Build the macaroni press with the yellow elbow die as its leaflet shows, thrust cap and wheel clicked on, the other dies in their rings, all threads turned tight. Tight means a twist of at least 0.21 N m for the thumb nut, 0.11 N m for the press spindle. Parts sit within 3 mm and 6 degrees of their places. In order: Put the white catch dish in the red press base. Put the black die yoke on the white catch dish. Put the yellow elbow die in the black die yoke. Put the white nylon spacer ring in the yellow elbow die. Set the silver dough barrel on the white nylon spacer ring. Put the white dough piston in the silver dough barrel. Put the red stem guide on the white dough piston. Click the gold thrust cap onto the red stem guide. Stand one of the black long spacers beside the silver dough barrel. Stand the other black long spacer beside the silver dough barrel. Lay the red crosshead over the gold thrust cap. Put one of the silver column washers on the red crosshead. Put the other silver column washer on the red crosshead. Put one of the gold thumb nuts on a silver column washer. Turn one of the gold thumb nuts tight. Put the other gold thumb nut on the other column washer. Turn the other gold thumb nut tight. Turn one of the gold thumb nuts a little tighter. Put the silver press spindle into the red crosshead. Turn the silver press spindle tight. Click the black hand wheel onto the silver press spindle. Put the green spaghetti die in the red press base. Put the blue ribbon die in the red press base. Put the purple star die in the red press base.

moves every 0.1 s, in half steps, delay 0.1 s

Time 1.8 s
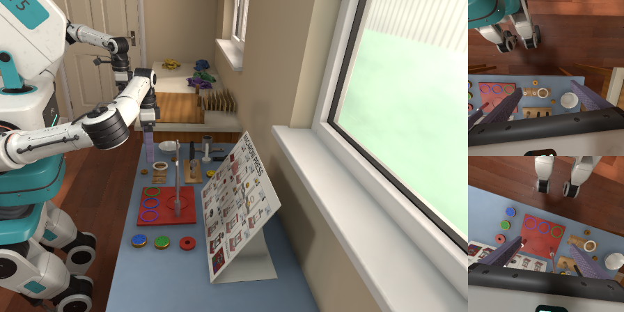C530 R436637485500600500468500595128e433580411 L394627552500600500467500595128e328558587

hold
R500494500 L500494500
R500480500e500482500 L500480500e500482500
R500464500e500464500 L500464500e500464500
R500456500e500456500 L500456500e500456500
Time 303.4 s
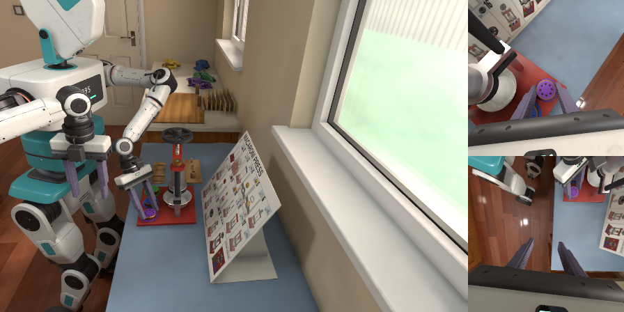C530 R415633413500600500600500504064e359582367 L440691462538588473442500419060e441586534

hold
L502500499
hold
hold
hold
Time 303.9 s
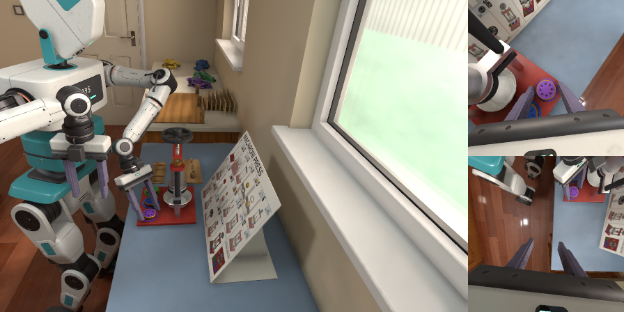C530 R415633413500600500600500504064e359582367 L440691463538588473442500418064e441586534

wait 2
L500496500
L500482500
L500464503e498468507
L493446514500498500500e499450517
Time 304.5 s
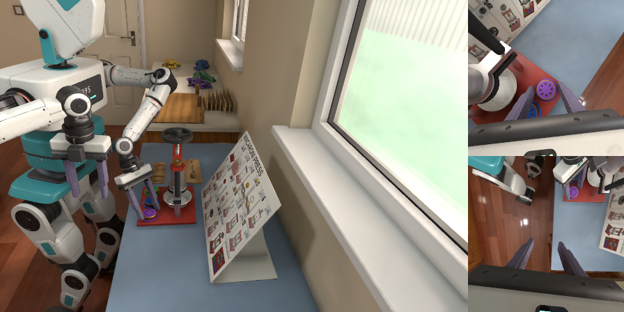C530 R415633413500600500600500504064e359583367 L440688463538588473442500419064e441583535

L486434530501492502500e499446527
L475436560502480506500e501448538
L465448592505470509500e502454548
L462452610506460510500e500458552
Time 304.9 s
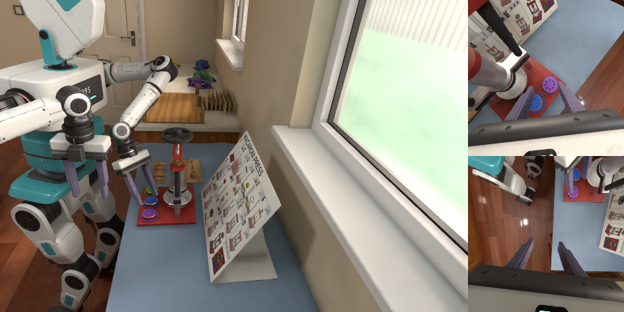C530 R415633413500600500600500504064e359583367 L436675473538590478451499413064e441571544

L465452616507454515500e499460564
L472452618506450516500e498462578
L478452620504444517500e492466593
L485452622504442520500e484468611
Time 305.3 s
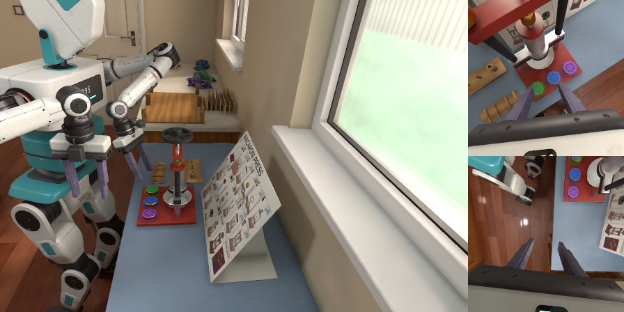C530 R415633413500600500600500504064e359583367 L429664498534594493484499401064e440563561

L491450620502440521500
L500450618501438520500
L508450619498438520500
L516450615496440517500
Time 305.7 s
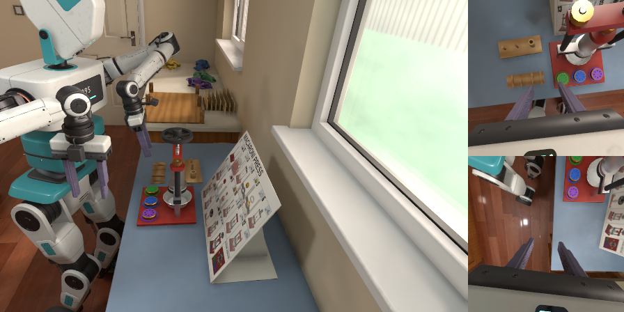C530 R415633413500600500600500504064e359583367 L428653524520598505529499404064e432560593

L523450611494444515500
L533450608494448515500
L541452604493452514500e412542600
L546456598493458511500
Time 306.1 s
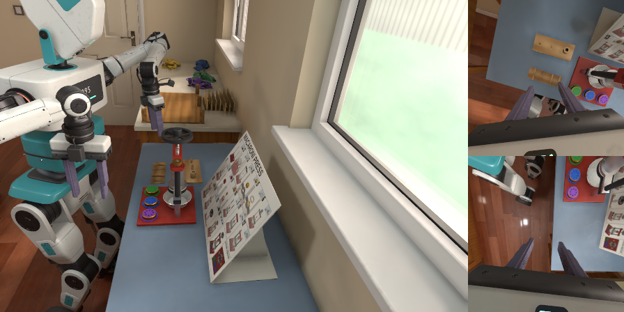C530 R415633413500600500600500504064e359583367 L434642548506600504565499424064e412569621

L545460588494466508500
L537470566497476505500
L528480542500486503500
L515492521
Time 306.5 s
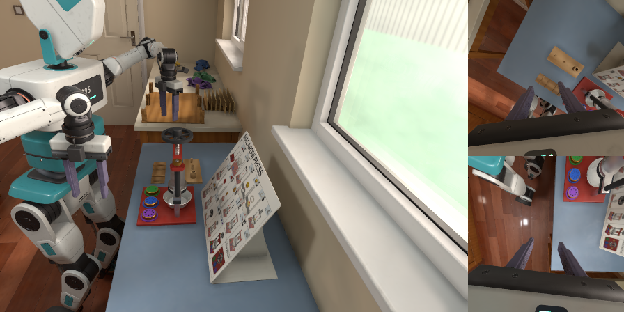C530 R415633413500600500600500504064e359583367 L442634564500600499580499440064e403575629

hold
hold
L500500500
hold
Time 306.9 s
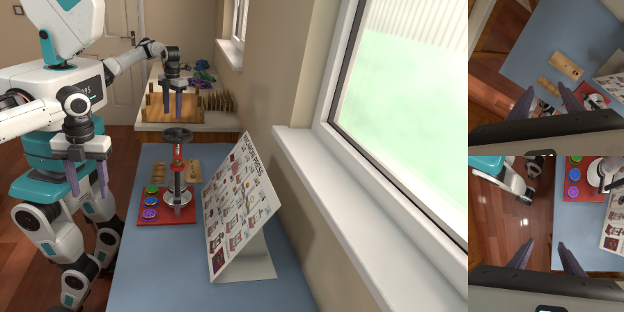C530 R415633413500600500600500504064e359583367 L443633566500600500581500441064e403575629

hold
hold
hold
hold
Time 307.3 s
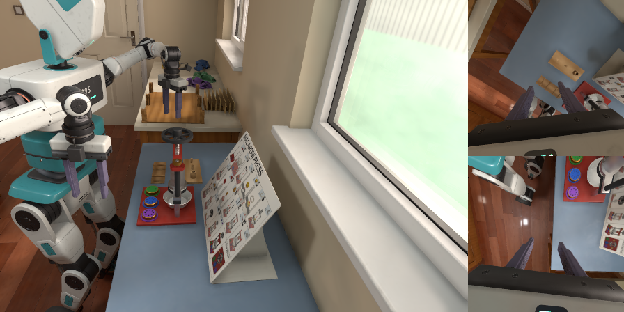C530 R415633413500600500600500504064e359583367 L443633566500600500581500441064e403575629

hold
hold
hold
hold
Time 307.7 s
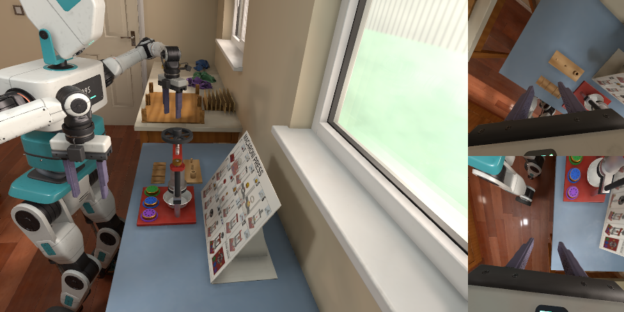C530 R415633413500600500600500504064e359583367 L443633566500600500581500441064e403575629

done
